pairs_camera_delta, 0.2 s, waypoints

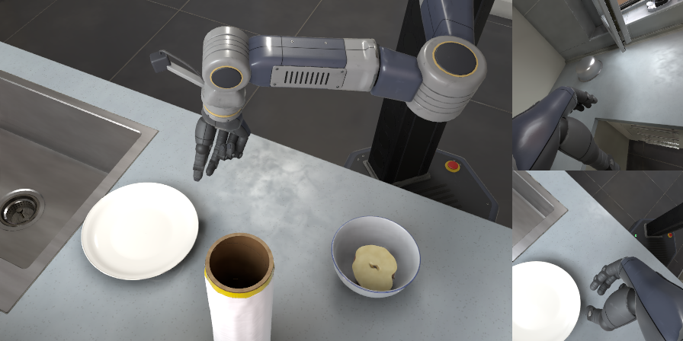R -90 -2 929, -29 90 33, 22 -27 94, 24, tips 15 27 124, 24 66 125, 6 66 125, -10 40 67, -21 39 59. L 580 -148 778, -9 69 72, -16 -72 67, 96, tips 15 12 123, 21 -106 124, 4 -106 125, -13 -107 122, -28 -104 102. Camera 822, 0 -63 -78

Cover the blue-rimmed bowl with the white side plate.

R: position x=-27 y=-10 z=+13 rotation rx=-2.4 ry=+7.5 rz=+4.2 grip=+1 thumb thumb_x=+0 thumb_y=+0 thumb_z=+0 index index_x=+0 index_y=+0 index_z=+0 middle middle_x=+0 middle_y=+0 middle_z=+0 ring ring_x=+0 ring_y=+0 ring_z=+0 little little_x=+0 little_y=+0 little_z=+0 | L: position x=+0 y=+0 z=+0
